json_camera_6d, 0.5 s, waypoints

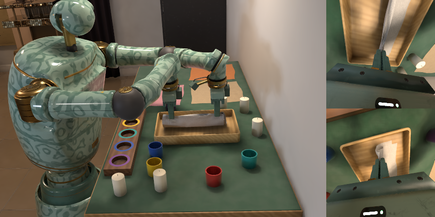R 32 25 1293, 8 83 55, 5 -55 83, 2. L 203 15 1277, 9 83 55, 7 -56 83, 2. Base. Camera 1467, -8 -90 -44
{"right": {"position": [0.032, 0.025, 1.293], "rotation": [-0.995, 0.040, 0.089, 0.052, -0.551, 0.833], "gripper": 0.002}, "left": {"position": [0.203, 0.015, 1.277], "rotation": [-0.993, 0.037, 0.114, 0.074, -0.557, 0.827], "gripper": 0.002}, "base": [0.000, 0.000, 0.000]}

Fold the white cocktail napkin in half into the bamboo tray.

{"right": {"position": [0.032, 0.058, 1.280], "rotation": [-0.995, 0.039, 0.087, 0.046, -0.602, 0.797], "gripper": 0.002}, "left": {"position": [0.204, 0.047, 1.265], "rotation": [-0.992, 0.043, 0.114, 0.066, -0.601, 0.797], "gripper": 0.000}, "base": [0.000, 0.000, 0.000]}
